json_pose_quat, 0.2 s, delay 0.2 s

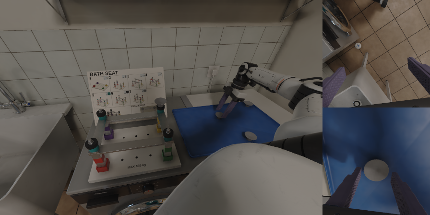R 277 -721 52, 14 15 -98, -74 67 0, 61. L 400 240 286, 0 0 -100, -48 88 0, 128. Base. Head -46 37. Camera 131 -62 520, 56 -57 -60, -72 -70 0
{"right": {"position": [0.277, -0.721, 0.052], "rotation": [0.094, -0.402, 0.910, 0.043], "gripper": 0.061}, "left": {"position": [0.400, 0.240, 0.286], "rotation": [0.001, 0.249, -0.969, 0.001], "gripper": 0.128}, "base": [0.000, 0.000, 0.000], "head": [-0.799, 0.648]}

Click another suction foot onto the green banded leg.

{"right": {"position": [0.278, -0.722, 0.031], "rotation": [0.095, -0.402, 0.910, 0.041]}, "left": {"position": [0.400, 0.240, 0.285]}}
